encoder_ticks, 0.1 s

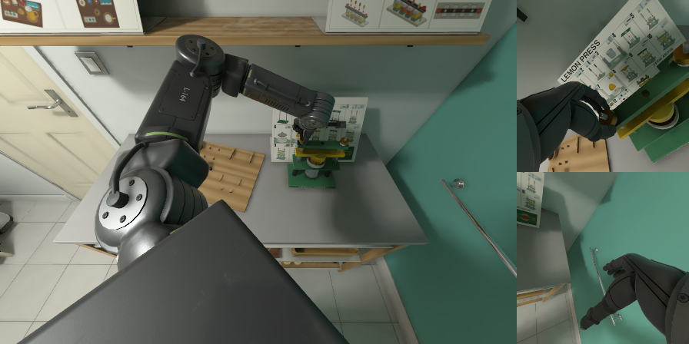R joints 133 57 -118 115 -97 67 -122, 520 -229 406, 0 0 -100, 100 0 0, 81, tips 13 -10 103, 18 89 104, 3 90 105, -11 90 102, -24 88 86. L joints 108 51 -122 105 59 -77 106, 557 307 235, 0 0 -100, -70 -72 0, 24, tips 13 -18 104, 20 -55 105, 6 -55 105, -8 -34 55, -18 -33 50. Torso joints 820. Base. Head 48 52. Camera 104 56 663, 41 46 -79, 74 -67 0
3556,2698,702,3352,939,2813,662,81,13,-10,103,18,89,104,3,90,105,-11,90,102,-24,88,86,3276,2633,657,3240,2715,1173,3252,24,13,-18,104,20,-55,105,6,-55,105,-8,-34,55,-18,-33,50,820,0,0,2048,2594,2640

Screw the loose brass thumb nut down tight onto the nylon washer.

3556,2699,701,3354,938,2813,663,81,13,-10,103,18,89,104,3,90,105,-11,90,102,-24,88,86,3281,2649,651,3251,2702,1208,3206,6,15,-45,95,18,-38,100,5,-40,99,-8,-34,53,-17,-33,49,820,0,0,2048,2594,2640
